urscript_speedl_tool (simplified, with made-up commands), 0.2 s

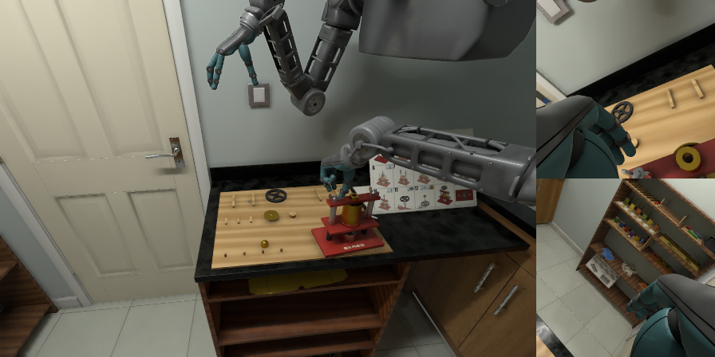R -95 124 724, 0 100 0, -94 0 -35, 96, tips 15 -12 123, 21 106 124, 4 106 125, -13 107 122. L 185 389 579, 2 100 -1, 42 -2 -91, 27, tips 14 -26 125, 24 -68 125, 6 -68 126, -10 -40 66. Base. Camera 1465, -1 51 86, 100 2 0

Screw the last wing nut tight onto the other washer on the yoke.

right: speedl(in_tool([0.000, 0.000, 0.000, 0.00, 0.00, 0.00]), a=5)
right: rq_move(0)
right: set_thumb([0.000, 0.000, 0.000])
right: set_index([0.000, 0.000, 0.000])
right: set_middle([0.000, 0.000, 0.000])
right: set_ring([0.000, 0.000, 0.000])
left: speedl(in_tool([0.001, 0.002, -0.002, 0.01, 0.02, -1.94]), a=5)
left: rq_move(183)
left: set_thumb([0.000, 0.000, 0.000])
left: set_index([0.000, 0.000, 0.000])
left: set_middle([0.000, 0.000, 0.000])
left: set_ring([0.000, 0.000, 0.000])
set_base([0.000, 0.000, 0.00])
